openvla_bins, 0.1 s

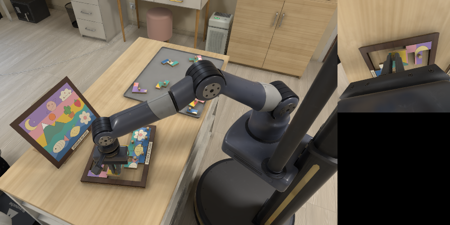R -194 212 873, 1 69 72, -100 0 0, 11. Base. Camera 1645, 0 -69 -72

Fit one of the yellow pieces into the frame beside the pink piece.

128 129 130 128 126 128 1 128 128 128
